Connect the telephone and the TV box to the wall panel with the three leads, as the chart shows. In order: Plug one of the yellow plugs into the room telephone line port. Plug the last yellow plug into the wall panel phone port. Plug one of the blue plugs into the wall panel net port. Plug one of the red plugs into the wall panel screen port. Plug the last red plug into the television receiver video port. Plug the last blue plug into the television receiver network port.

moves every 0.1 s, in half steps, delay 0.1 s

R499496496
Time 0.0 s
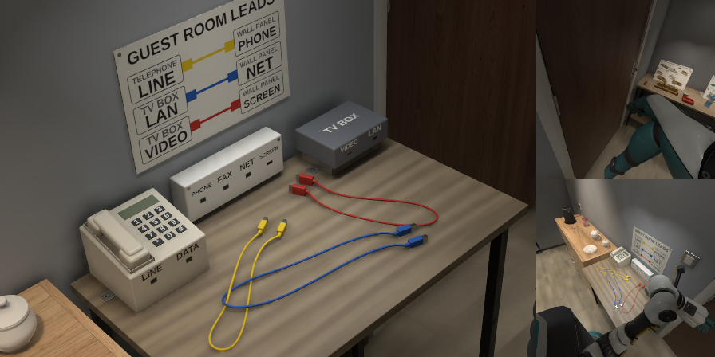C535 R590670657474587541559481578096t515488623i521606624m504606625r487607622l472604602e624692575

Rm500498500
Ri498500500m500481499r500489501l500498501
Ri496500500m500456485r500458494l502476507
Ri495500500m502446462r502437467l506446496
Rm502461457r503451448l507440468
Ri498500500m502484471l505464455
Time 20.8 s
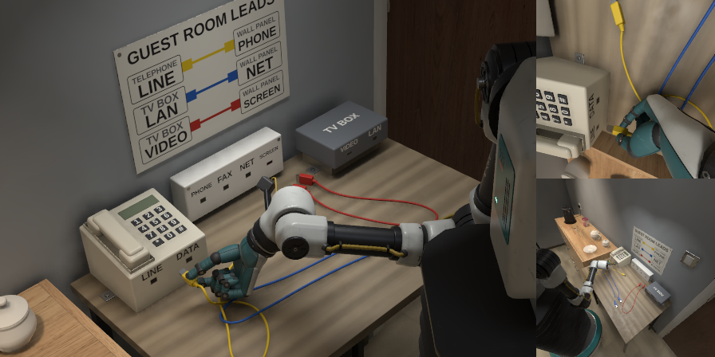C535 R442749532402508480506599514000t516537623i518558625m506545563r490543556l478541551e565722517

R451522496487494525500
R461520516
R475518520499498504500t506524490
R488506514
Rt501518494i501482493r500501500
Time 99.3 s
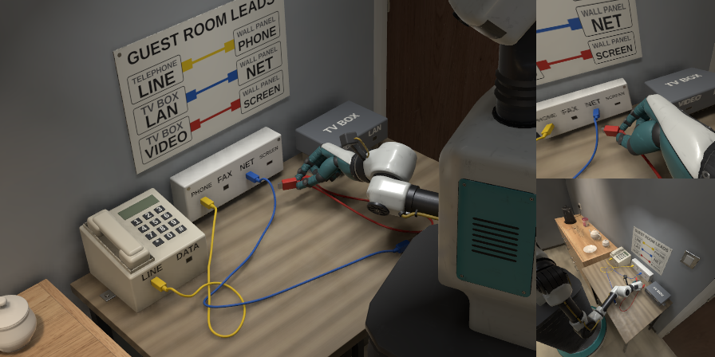C535 R495750608421561499490488599000t516537624i516556625m507544567r490541560l479540554e599730535

R494480502459516517500
R494492502453518518500
R494496500451520519500
R496498499450520520500
R495500497451520519500
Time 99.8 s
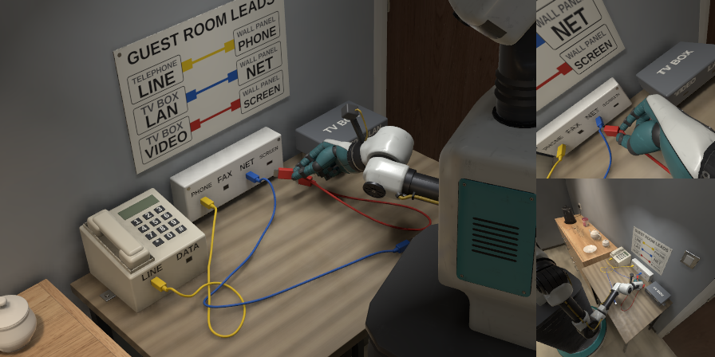C535 R493747608412546491504526597000t516537624i516556625m507544567r490541560l479540554e598728539

R496500499451522517500
R496498499451522517500
R498498501450520515500
R499500502448520516500
R502500506448520514500
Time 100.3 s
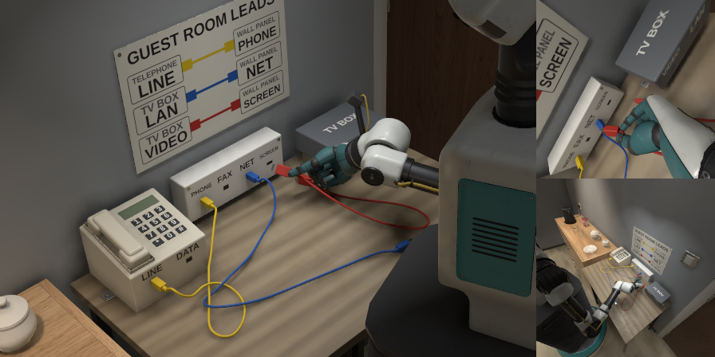C535 R492747609405529492513564576000t516537624i516556625m507544567r490541560l479540554e598726543

R502498508450522513500
R504496507450522513500t500506498i501493498
R504498505449522511500i501494498r500501499
R503498503449520511500
R503500503449522511500
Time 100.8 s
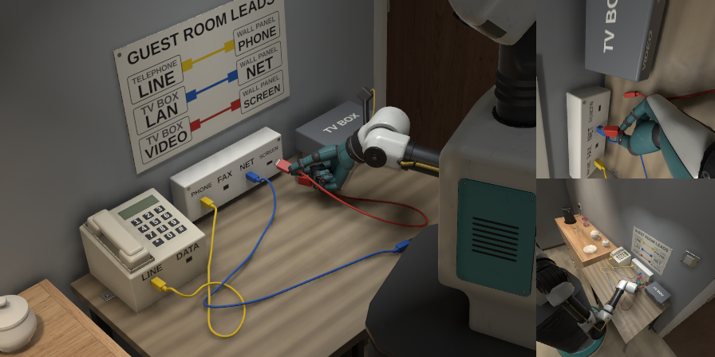C535 R492747611401516501515591538000t516537624i517556625m507544567r490542559l479540553e600722551

R504502501449522511500i501493498
R504504501451522511500i501494498
R501506504457520509500
R488514516469514507500i500494498
R475520528480508504500
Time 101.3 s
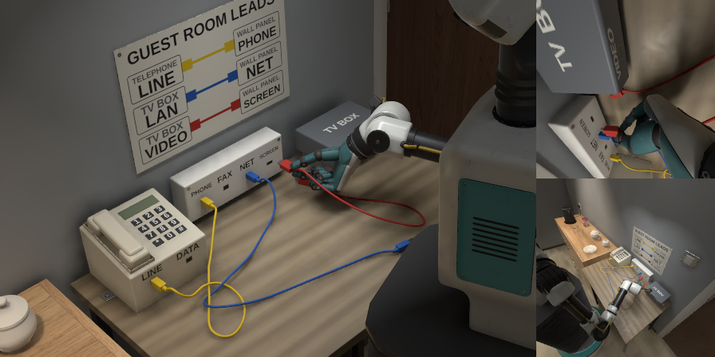C535 R493749613401510513510599500000t516537624i516556625m507544567r490542559l479540553e600719555

R471520530
R477514522
R488506510
hold
hold
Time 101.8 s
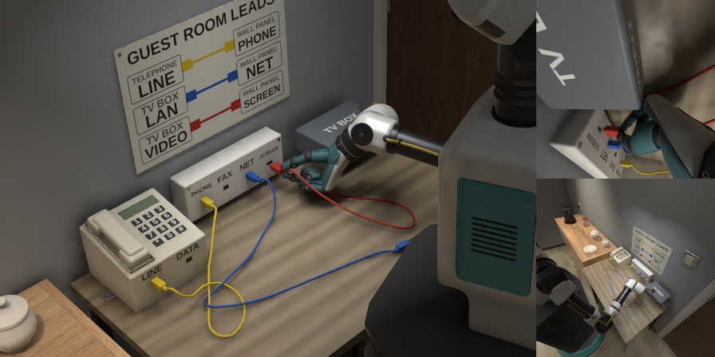C535 R488752618401510514509599496000t516537624i516556625m507544567r490542559l479540553e592720556

R499496498500502500500
hold
hold
R498496501503502497500
R497496503
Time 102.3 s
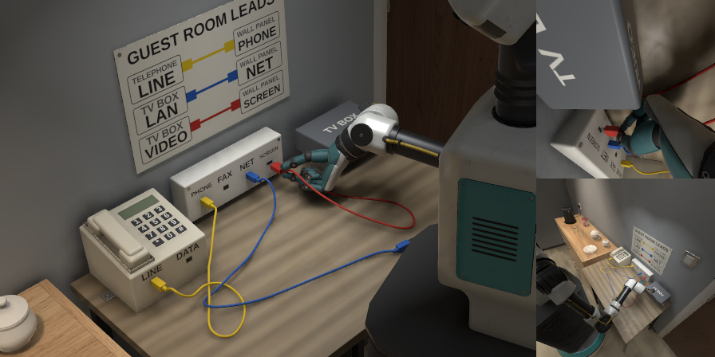C535 R488752618402510515510599496000t516537624i516556625m507544567r490542559l479540553e591721555

R495496504
R495498504
R495498504
R495498504
R495494504
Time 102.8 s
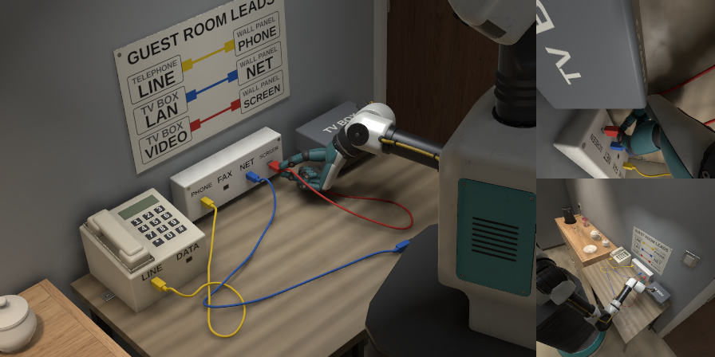C535 R487752620402511515511599496000t515538624i516556625m507544567r490542559l479540553e589721556

R493494504t500507498i501492498m500500499
R492492507t501507498
hold
hold
hold
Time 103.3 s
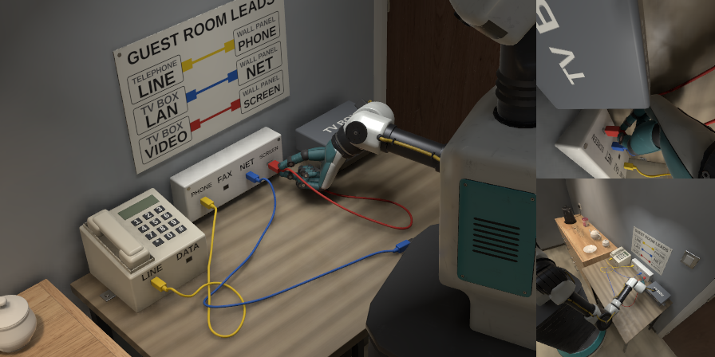C535 R487752620402511515511599496000t514538624i516557626m507544566r490542559l479540553e588721556

R493494504m500500501
hold
Rl500500501
R491492505m500500501r500500501
R490492507
R488492508m500500502r500499501l500500501
R488492508
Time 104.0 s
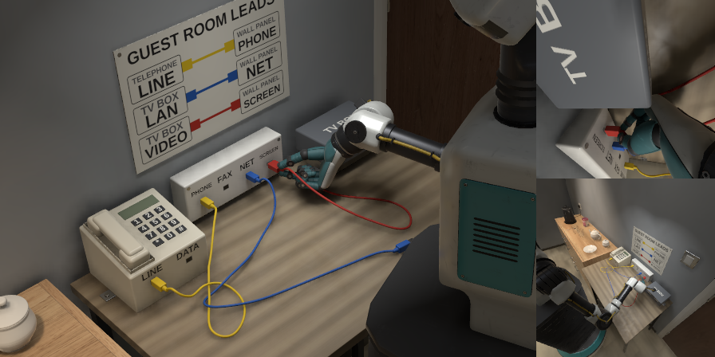C535 R486752621402512515511599496000t514538624i516557626m507544568r490542560l479540554e588721556

R486492508
R485490511502502501500r500500501
R483490512
R483488512
R486492508
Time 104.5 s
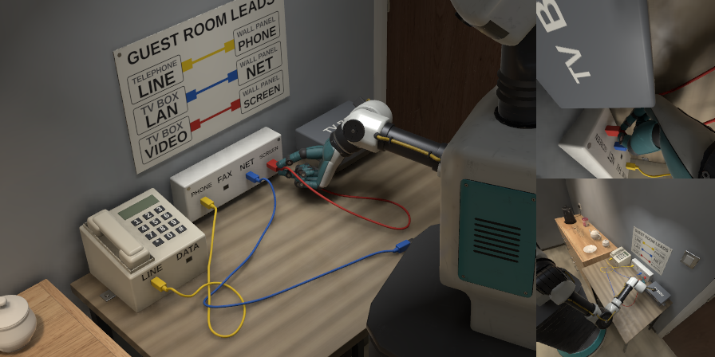C535 R486752621402512516511599496000t514539624i516558626m507544569r490541561l478540555e586721556

hold
hold
R494494502
R499496496
R500496494t501502499i501494498m499500501r500500501l500500501
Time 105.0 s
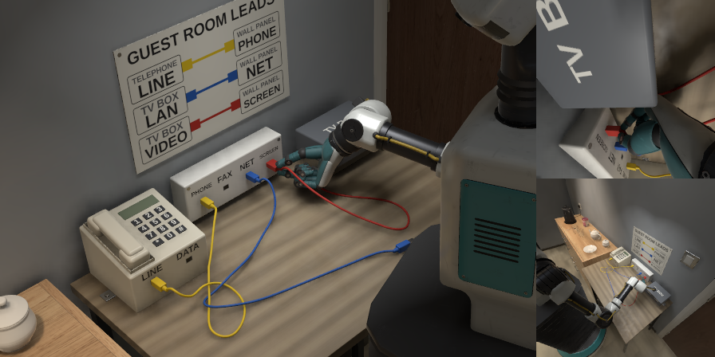C535 R486752621402512516511599496000t514539624i516557626m507544569r490541561l478540555e587721556

R501496496t501495500i500502499m499499503r500500502l501499503
R505496494t500491500i499508499m500499504r500499503l500499504
R510494491t500491501i499509500r500499503l500499503
R525494486t500494500m500500502
R537488484i500502500r500500502
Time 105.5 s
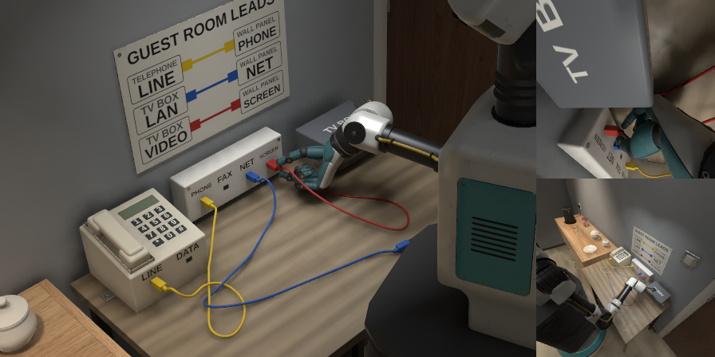C535 R487752620402511516511599497009t515530624i515564625m507543573r491540565l478539559e590721556

R552472478500496500500
R558452472502492501500
R550444472512486492500
R529450479524480484500
R507468489538476474500
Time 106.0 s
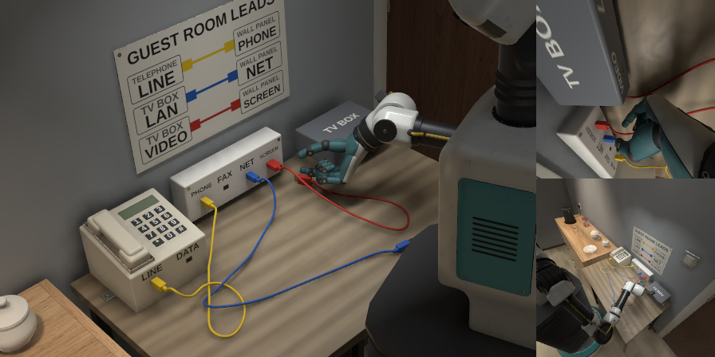C535 R499744615402514511514599502011t515528624i515565625m506543574r491540566l478539559e609710562

R493488496546476465500
R487498500549476462500t500504499i500497499r500500499
R487498498550476460500t500502500i500498500
R491498497550478460500t500503500i500498500
R490498495550480460500t501506499i501494499m500500498r499500498l501501498
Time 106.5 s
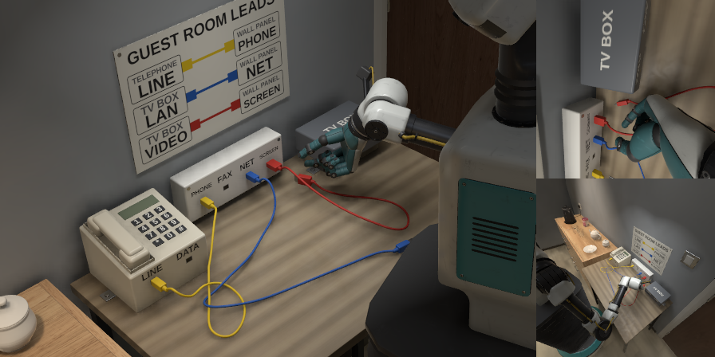C535 R498743614408540501536583543008t515530624i516563625m506543574r491540566l478539559e596720555

R493498496550480458500t500499500i500499500m500501500r499500500l501500500
R494498495547480456500t500503499i500496499m500500499r500500499l500500499
R497498497547480454500t499497501i499504501m500500501r500500501l500500501
R499498496546482452500m500500501r500500501l500500501
R502500499544482451500
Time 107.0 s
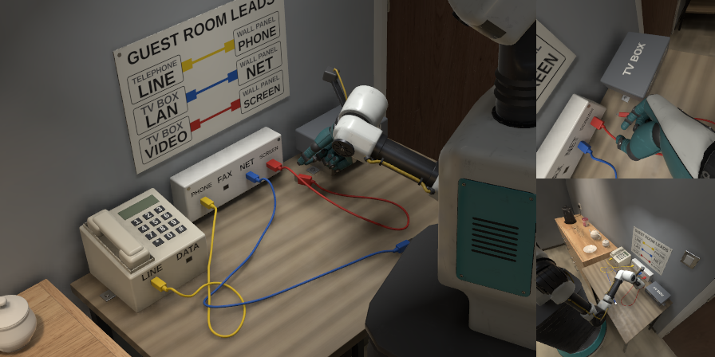C535 R498744614427568508548542577005t515532624i516561625m506543573r490540565l479539559e578730541

R504502501543484449500
R509506503539484450500
R512508505536486453500
R515514508529488460500
R515518508526490467500
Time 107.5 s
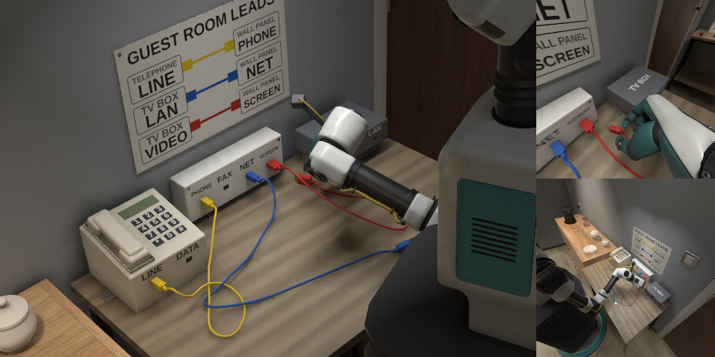C535 R501746616457587526544495590008t515531624i515563625m506544574r490540566l479539559e569733531

R515524508516494478500
R511524507507498489500
R506516505
R502506499
hold
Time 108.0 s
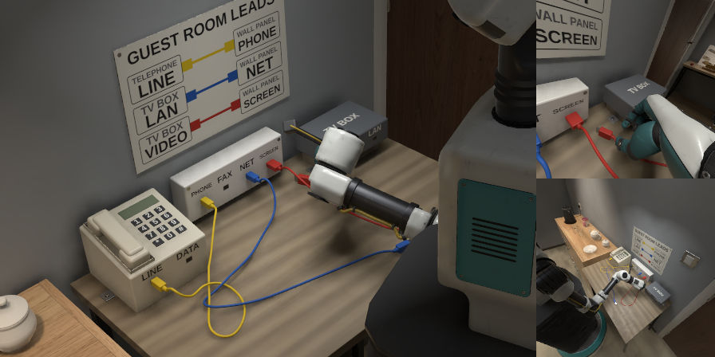C535 R504751618468589533539481590008t515531624i515563625m506543574r490540566l479539559e570733530

hold
hold
R497506503
R494516506500502500500
R491526511500504500500
R490532514500504500500
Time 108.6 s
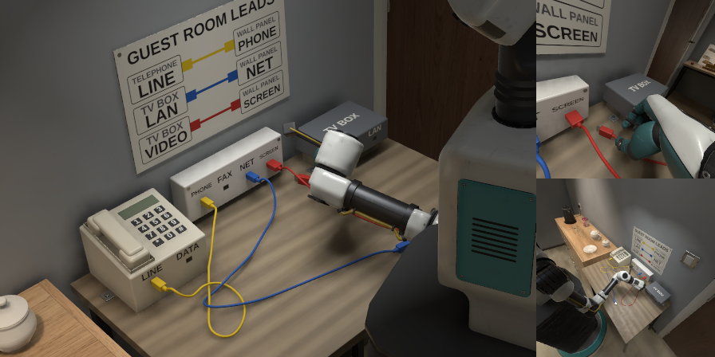C535 R503754619468589533540481590008t515531624i515563625m506543574r490540566l479539559e569733530

R492530515
R493528511500502500500m500501502
R496520507
R497516505t500505500i500495500
Rm500501500
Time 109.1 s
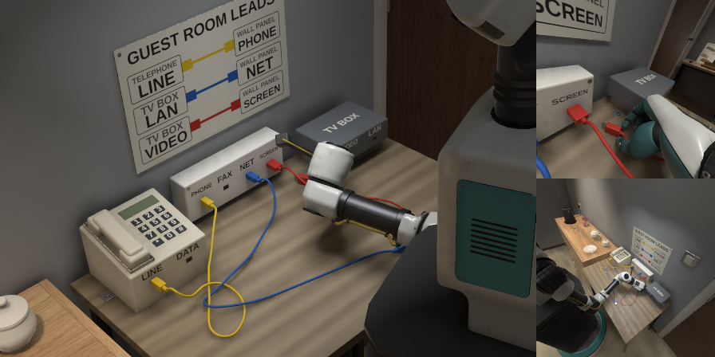C535 R501761622470589534542480589008t515531624i515563625m506543574r490540566l479539559e566733531

R502502501i501495500
Rt500504500i501495500
Rt500501500i500498500
Rt501504499i501495498r500500499l500500499
Rt501510497i502489496m500500497r500500497l501500497
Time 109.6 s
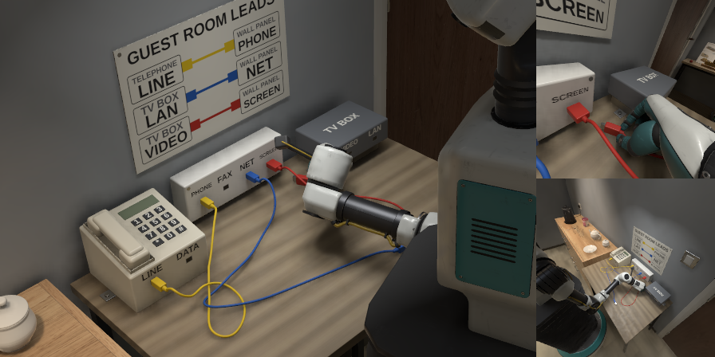C535 R501761622470589534542480589000t515536624i516557626m506543573r490540566l479539559e566732531

Rt501512496i502488496
Rm500500497r500500497l501501497
R502492499m500500497r500500497
R502486499m500500497l500500498
R503478495m500500497r500500497l500500498
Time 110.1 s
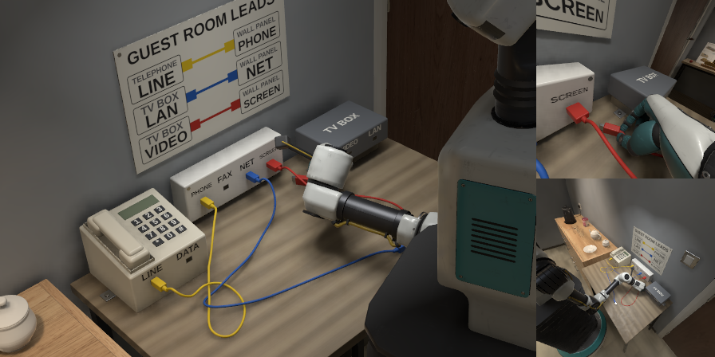C535 R501761622470589534542480589000t515537624i517555625m507543568r490540561l479540555e566732531

R505472490m500500497l500500498
R507470483r500501497l500501498
R509474481t501507498i501493498m500501498l500501498
R507482483t500504499i500496499r500501499
Rt500505499m500501500r500502500l501500500
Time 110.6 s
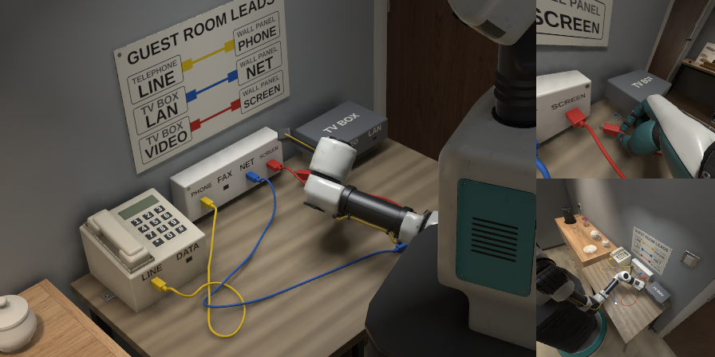C535 R503756619469589534542481589000t515537624i516555625m507544564r490541558l478541552e568733530

Rm500500502r500501501l500500501
hold
hold
R499490498
R499476498e501482502
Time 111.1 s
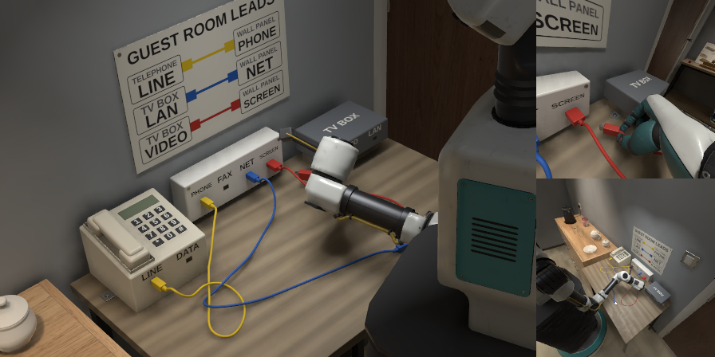C535 R503756619469589533542481589000t515537624i516555626m507544566r490542558l478541553e568733529

R499458498e501462502
R499444498e500446500
R501446498e500446500
R501456498e502450499
R501470498e502460499
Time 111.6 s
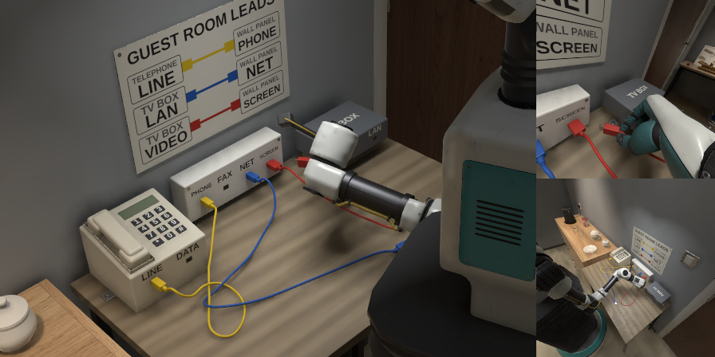C535 R503745619469589534542481589000t515537624i516555626m507544566r490542558l478541553e568723529

hold
hold
R499500498
hold
hold
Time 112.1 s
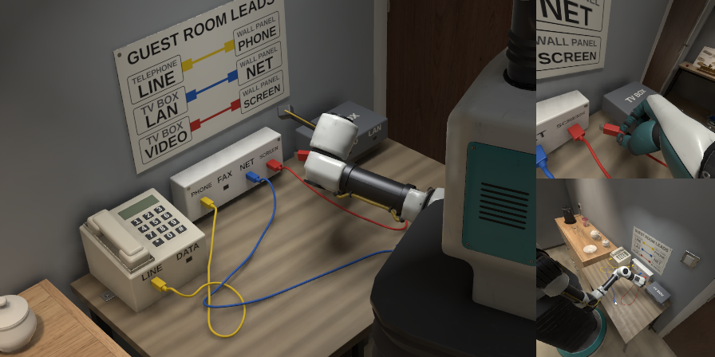C535 R503743619469589533542481589000t515537624i516555626m507544566r490542558l478541553e568720529

R504494493495502504500
R509496487486506508500
R515496481476510516500
R520498477467512521500
R529500479459512523500t501506498i501494498m500500501r500500501l501500501
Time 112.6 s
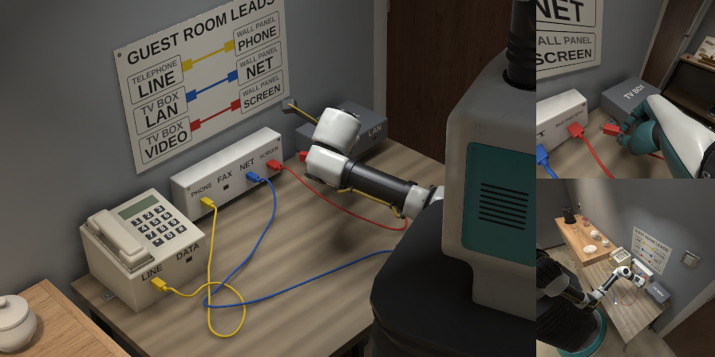C535 R504743616464590525547494588000t515537624i516555626m507544566r490542558l478541553e571720531

R532504482453512525500
R534506489449512526500t501508498i501493498m500501500
R534506496449510524500t501509497i501492497m500501498r499501499l500500499
R538508501448508522500t501510497i502491497r499501498l500500498
R539508503449506524500t501511496i502490496m500500498r500501497
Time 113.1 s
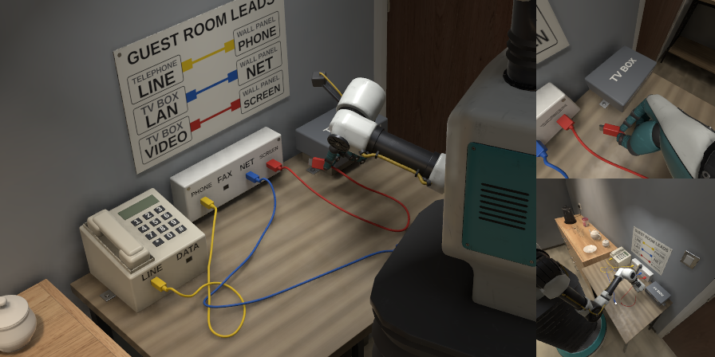C535 R512745612446584494552538577000t515537624i516555625m507545566r490542559l479541553e587714546

R539510505449508524500t501512496i502489496m500500498l500501498
R542508506449510526500
R542506508449510526500
R544504507450512528500m500500499
R545502509452516529500
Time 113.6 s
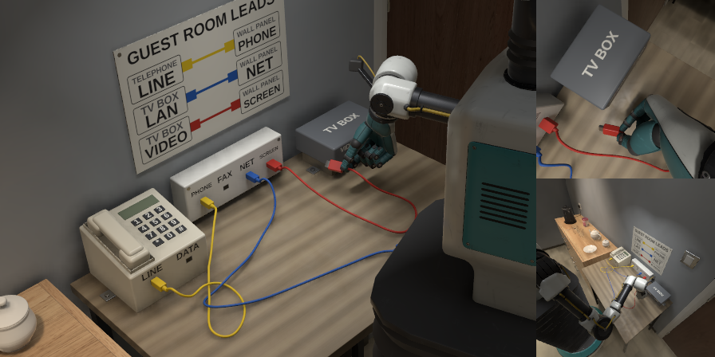C535 R521748613429563467544575549000t515538624i517555625m507545563r490543556l478542551e609694564

R547504511455520530500
R550504512458522534500
R550504512462526534500
R546504513468528533500
R538506514473526529500
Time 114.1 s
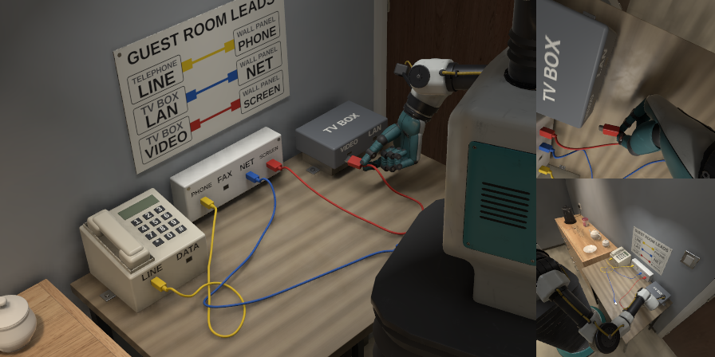C535 R531748615411528465526596511000t515538624i517555625m507545563r490543556l478542551e619677571

R518512524479520521500t501508497i501492497
R493520531487512512500t500505499i500495499m500500501l500500501
R478520530494506506500m500499502r500500501l501499502
R477514522t501507498i501494498m500499503r500499502
R486506510t501507498
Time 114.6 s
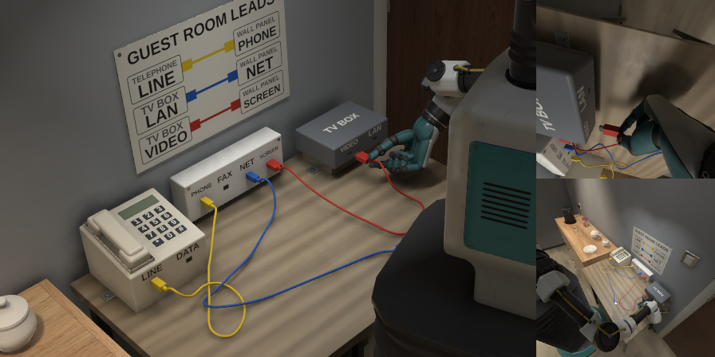C535 R532751622404511474513599495000t515537625i516555626m507544564r490543557l479541552e612686570

Rm500500502r500499501l500500501
hold
hold
hold
R499496502498500499500
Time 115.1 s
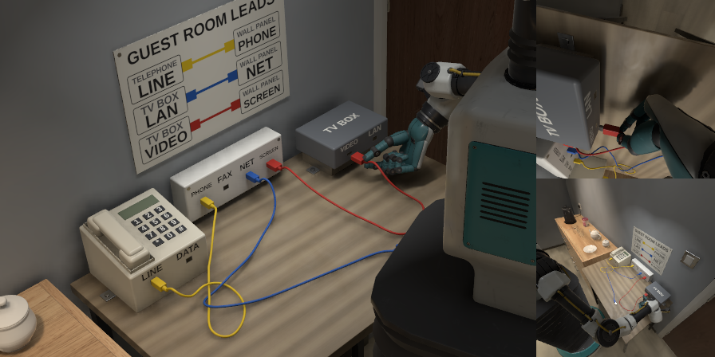C535 R531752623404511474513599496000t515537625i516555626m507544567r490541559l478541553e611687569

R497498505493500498500
R495498506
R495498504
R495496504
R495496504
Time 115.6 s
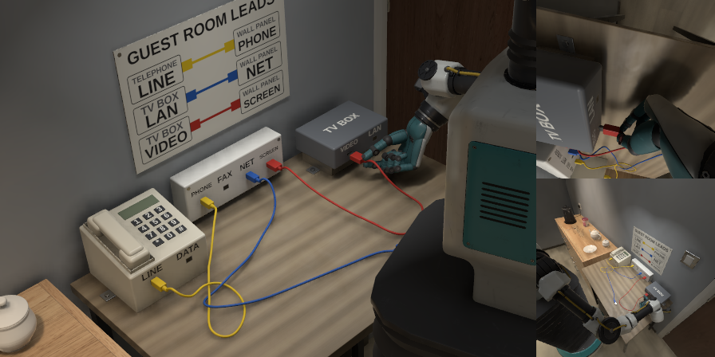C535 R530752624404511474514599492000t515537625i516555626m507544567r490541559l478541553e607688570

R493494504
R493494504
R491494505t501508498i501492498
R491494505t502509497i501491497m500500499r499501500
Rt503510497i502490496m500500498r499501499l500500499
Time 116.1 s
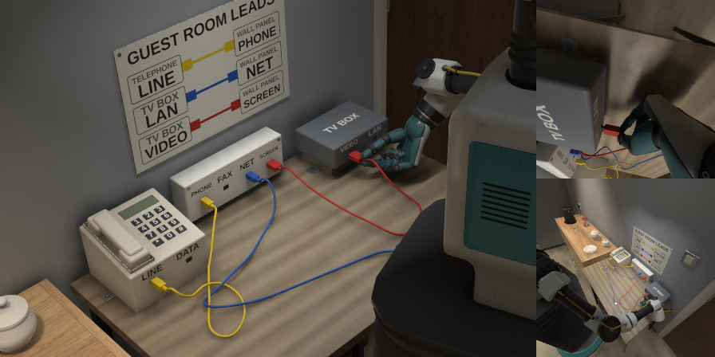C535 R530752625404512474514599492000t513538624i516556626m507544567r490541559l478541553e605689570

R492494502t503510497i502488496m500501497r500501498
Rt503511497i502487496l500501498
Rt503512496i502486495r500501498
Rm500500499
Rt504517494i504481493
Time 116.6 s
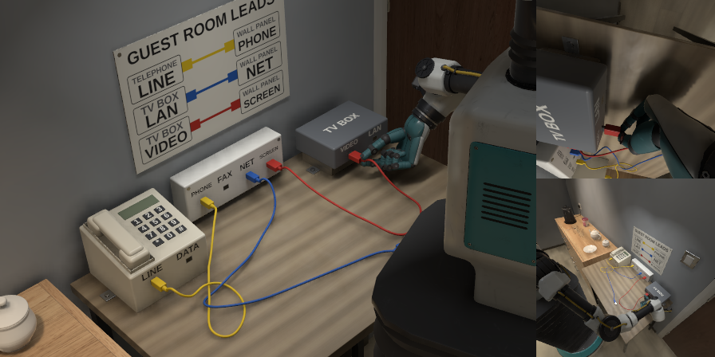C535 R530752625404512473514599492000t513539624i516556626m507545564r490543556l478542551e605689570

R491494505t504518493i504480492
R487492506t503518493i502479491
R484490509
R485492507
R485490507i504478491
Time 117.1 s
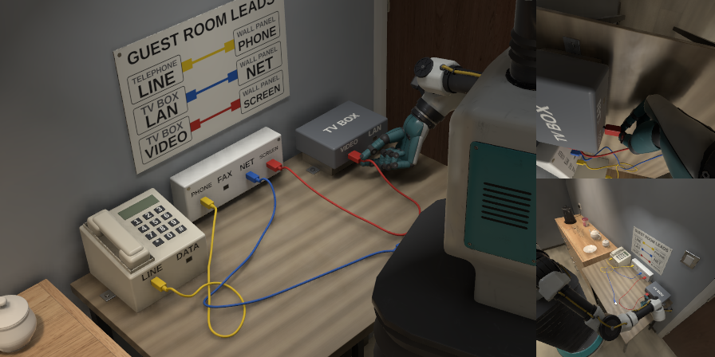C535 R529752626404512473515599492000t512541624i516557626m507545563r490543556l478542551e604690571

R483490507
R482490510
R482492510
hold
hold
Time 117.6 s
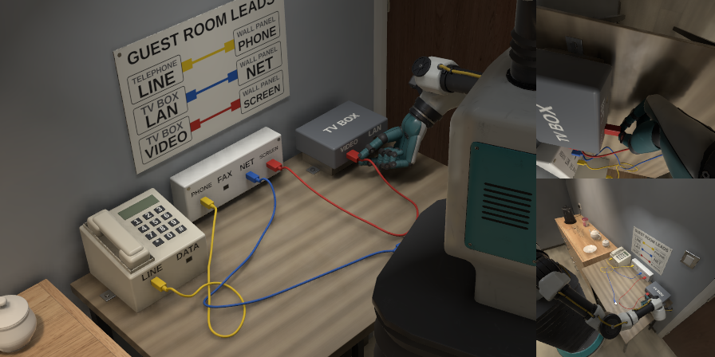C535 R528752626404512473515599492000t513541624i517557627m507545563r490543556l478542551e602690571

hold
R492494502t504515494i503480492
R499496496t504514495i502481493
R499494498t502509496i498486494m500499502r500499502l501499501
R501496498t501497499i492497497m499499506r500500504l501499503
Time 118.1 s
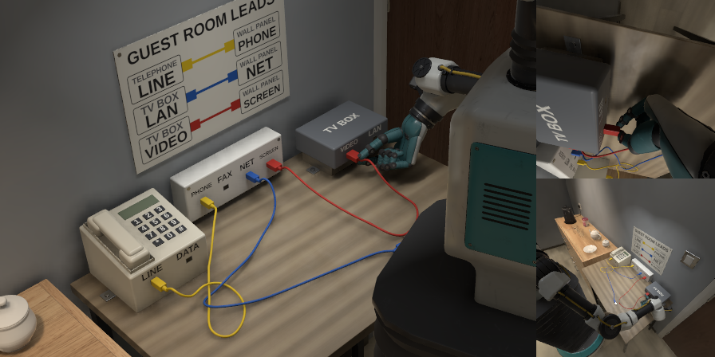C535 R528752626404512474514599492000t513540624i521557627m507545563r490543556l478542551e604690571

R505496494t502490500i497506498m499499510r500498507l501497506
R511492495t502490501i498510500m500500509r500499505l501498506
R523492493t501491501i498510500m500500505l500499504
R536488493t500497500i498504500r500500502
R548476487497496503500i499501500r500500502l500500502
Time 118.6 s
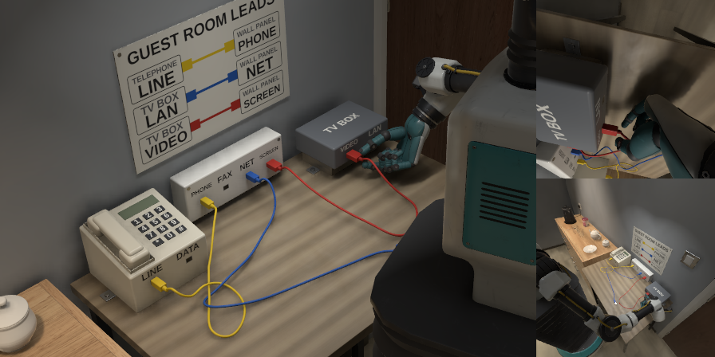C535 R531752625404512474514599493012t515528625i515566625m506544574r490541563l479539558e608687571

R555460481494494508500
R554444473491490511500r500499501
R547434469489488512500t500497500i500502500r500499501
R541434469489488512500
R533440471489488512500i500502500
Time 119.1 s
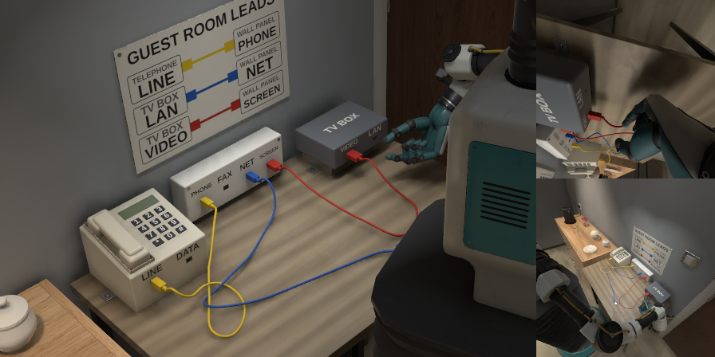C535 R544741620405503468508599487014t515527624i515567625m506544574r490540566l479539560e620670575

R527450477491490511500
R520460483494492508500
R513476488
R504486493498498501500
hold
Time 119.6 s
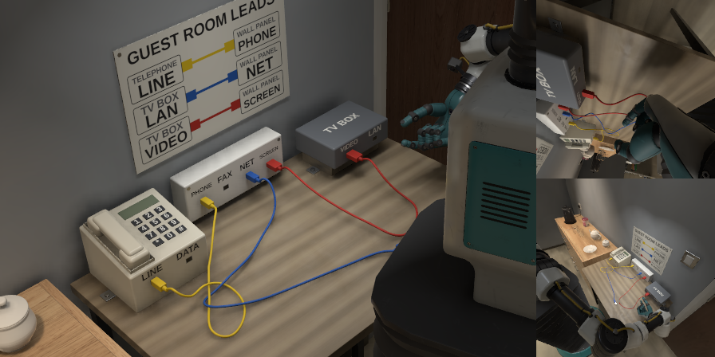C535 R549732616408495462502598482016t515525624i515568625m506544574r490540566l479539560e621660577

hold
hold
hold
R501496496
R500496494
hold
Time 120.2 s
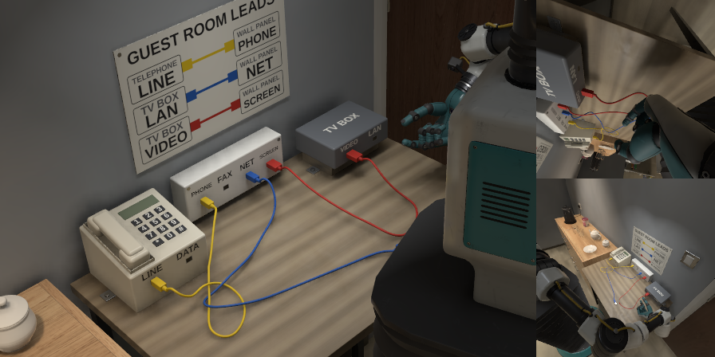C535 R549732616408495462503598481016t515525624i515568625m506544574r490540566l479539560e621660577

hold
hold
B499499502
B496497508
R501496498 B492493516
B487489526
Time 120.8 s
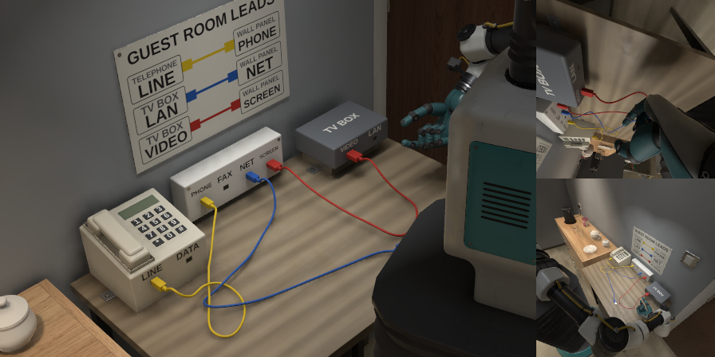C535 R548732616408495461503598481016t515525624i515568625m506544574r490540566l479539560e621660579

B482485535
B478481544
B476478550
B473475557
B470473561
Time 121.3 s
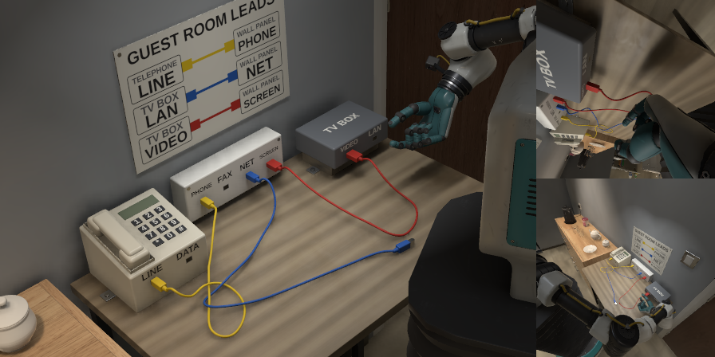C535 R541732615415495448505598482016t515525624i515568625m506544574r490540566l479539560e617661590

B469472565
B468471568
B467470568
B467470569
B468471567
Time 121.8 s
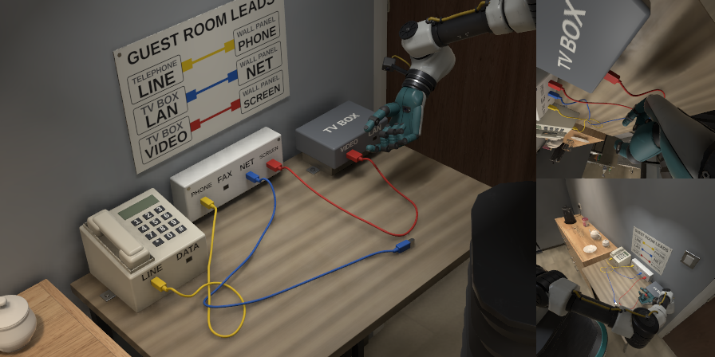C535 R528731612430495429510598484016t515525624i515568625m506544574r490540566l479539560e608660606

B470472564
R498496494500500500500 B471474560
R499496496 B474477554
B476480548
B480483540
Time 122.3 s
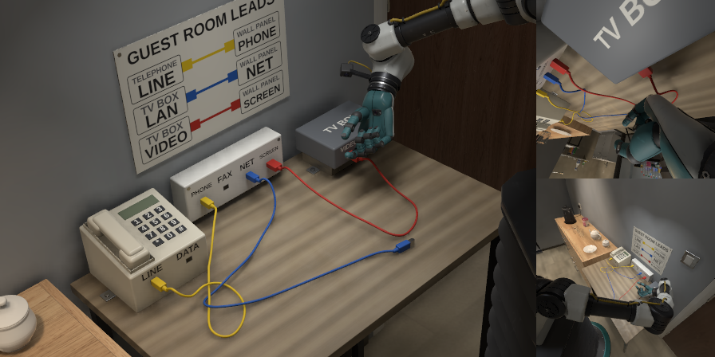C535 R517732607446495416513598486016t515525624i515568625m506544574r490540566l479539560e597660618

B484486532
B489490523
B493494514
hold
hold
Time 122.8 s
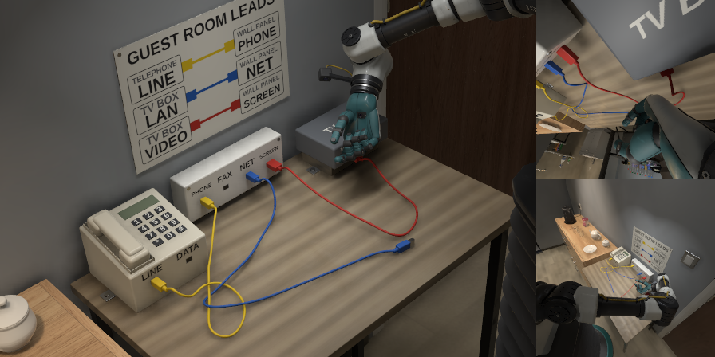C535 R513732604454495411514598487016t515525624i515568625m506544574r490540566l479539560e592660622

hold
hold
hold
R505498494502494508500
R507498488503486516500
